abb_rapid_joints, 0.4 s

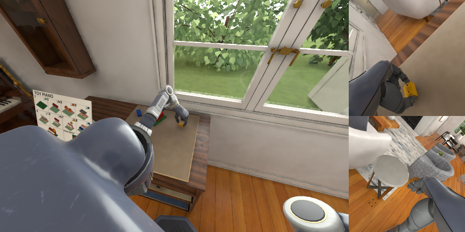R joints -13 68 42 96 -102 -115 46, 366 -417 1054, 2 -1 -100, -65 -76 -1, 96, tips 15 -12 123, 21 106 124, 4 106 125, -13 107 122, -28 104 102. L joints 59 55 -41 50 70 -98 -91, 492 446 822, 1 1 -100, -39 92 0, 14, tips 14 -26 124, 18 -66 125, 7 -44 69, -10 -40 61, -21 -40 55. Torso joints 544. Base. Head 48 43. Camera 90 63 1410, 48 55 -68, 75 -67 0
T_ROB_R: MoveAbsJ [-13.2,68.4,42.2,96.2,-101.7,-114.8,46.5], vmax, fine, tool0;
T_ROB_R: g_MoveTo 96.0;
T_ROB_R: Set_thumb [14.9,-12.0,123.1];
T_ROB_R: Set_index [21.1,105.7,124.2];
T_ROB_R: Set_middle [3.9,106.3,125.3];
T_ROB_R: Set_ring [-12.6,106.7,121.6];
T_ROB_R: Set_little [-28.1,104.4,102.2];
T_ROB_L: MoveAbsJ [59.1,55.1,-40.6,50.5,69.7,-97.8,-91.3], vmax, fine, tool0;
T_ROB_L: g_MoveTo 13.6;
T_ROB_L: Set_thumb [13.6,-26.5,124.0];
T_ROB_L: Set_index [17.9,-66.2,125.3];
T_ROB_L: Set_middle [6.7,-44.0,68.9];
T_ROB_L: Set_ring [-9.7,-40.1,61.2];
T_ROB_L: Set_little [-20.7,-39.8,55.3];
Set_torso [543.8];
Set_base [0.0,0.0,0.0];
Set_head [48.3,43.0];

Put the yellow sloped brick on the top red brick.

T_ROB_L: MoveAbsJ [70.3,44.8,-36.6,76.6,62.6,-91.3,-73.1], vmax, fine, tool0;
T_ROB_L: g_MoveTo 0.0;
T_ROB_L: Set_thumb [19.4,-58.4,111.0];
T_ROB_L: Set_index [20.4,-34.8,111.5];
T_ROB_L: Set_middle [6.7,-44.0,65.5];
T_ROB_L: Set_ring [-9.7,-40.5,57.8];
T_ROB_L: Set_little [-21.0,-40.6,52.3];
Set_head [48.1,43.0];
